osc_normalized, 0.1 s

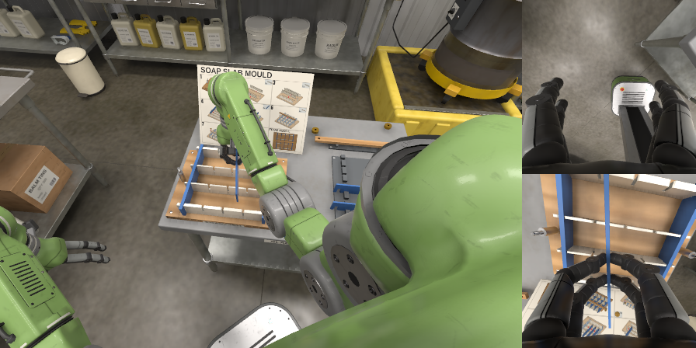R 549 -244 148, 0 0 -100, 50 87 0, 0, tips 19 -7 145, 18 6 146, -18 6 145, -18 -8 145. L 477 268 128, 0 0 -100, 0 -100 0, 126, tips 18 74 147, 18 -74 147, -18 -74 147, -18 74 147. Base. Head -33 55. Camera 94 -39 768, 48 -31 -82, -55 -84 0

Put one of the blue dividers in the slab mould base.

[0.060, 0.127, -0.016, -0.001, 0.004, -0.066, 1.00, 0.000, 0.000, 0.000, 0.000, 0.000, 0.000, 0.000, 0.000, 0.000, 0.000, 0.000, 0.000, 0.000, 0.000, 0.000, 0.000, 0.000, 0.000, -1.00, 0.000, 0.000, 0.000, 0.000, 0.000, 0.000, 0.000, 0.000, 0.000, 0.000, 0.000, 0.000, 0.000, 0.000, 0.000, 0.000, 0.000]
